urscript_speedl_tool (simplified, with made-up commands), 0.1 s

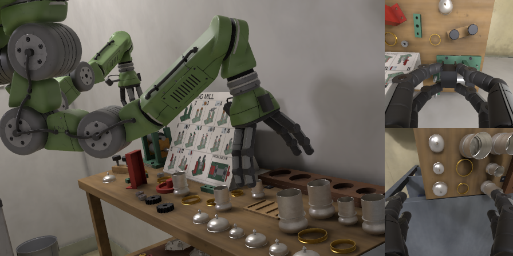R 115 245 911, 20 98 -5, 84 -15 52, 126, tips 18 -74 147, 18 74 147, -18 74 147, -18 -74 147. L -256 200 1845, 0 100 -1, -51 1 86, 18, tips 18 17 145, 18 -17 146, -18 -17 146, -18 17 145. Base. Camera 430, -3 16 99, 98 17 0

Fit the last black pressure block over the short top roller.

right: speedl(in_tool([0.000, 0.000, 0.000, 0.00, 0.00, 0.00]), a=5)
right: rq_move(0)
right: set_thumb([0.000, 0.000, 0.000])
right: set_index([0.000, 0.000, 0.000])
right: set_middle([0.000, 0.000, 0.000])
right: set_ring([0.000, 0.000, 0.000])
left: speedl(in_tool([-0.178, -0.082, 0.066, 0.00, 0.00, 0.00]), a=5)
left: rq_move(248)
left: set_thumb([0.000, 0.000, 0.000])
left: set_index([0.000, 0.000, 0.000])
left: set_middle([0.000, 0.000, 0.000])
left: set_ring([0.000, 0.000, 0.000])
set_base([0.000, 0.000, 0.00])
